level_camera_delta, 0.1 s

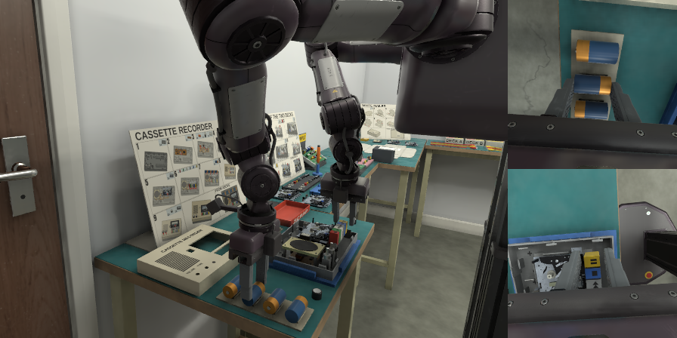R 247 330 829, 14 96 24, 87 -1 -49, 30. L 12 366 569, 0 100 0, 49 0 87, 47. Base. Camera 1183, 1 24 97, 100 -3 0

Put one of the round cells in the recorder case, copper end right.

R503486507500500500500 L501481507500500500490 B500500500
